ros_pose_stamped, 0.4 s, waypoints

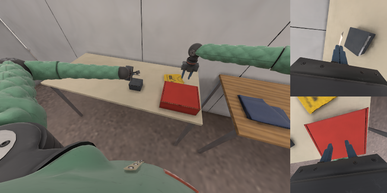R 830 -99 233, 0 -1 -100, 3 -100 1, 40. L 783 336 207, 81 4 -58, -58 -3 -81, 0. Base. Head 17 49. Camera 139 26 717, 62 19 -76, 30 -96 0
right_pose: {position: {x: 0.8300, y: -0.0993, z: 0.2325}, orientation: {x: 1.000, y: 0.015, z: 0.000, w: 0.004}}
right_gripper: {position: 0.0396}
left_pose: {position: {x: 0.7833, y: 0.3364, z: 0.2074}, orientation: {x: -0.643, y: 0.614, z: -0.317, w: 0.330}}
left_gripper: {position: 0.0001}
base: {forward: 0.0000, left: 0.0000, turn_left: 0.000}
head: {pan: 0.299, tilt: 0.849}

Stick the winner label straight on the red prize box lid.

right_pose: {position: {x: 0.8299, y: -0.0992, z: 0.2325}, orientation: {x: 1.000, y: 0.015, z: -0.001, w: 0.004}}
left_pose: {position: {x: 0.7829, y: 0.3273, z: 0.2076}, orientation: {x: -0.642, y: 0.613, z: -0.318, w: 0.332}}
left_gripper: {position: 0.0020}
base: {forward: 0.0001, left: -0.0001, turn_left: 0.000}
head: {pan: 0.297, tilt: 0.849}
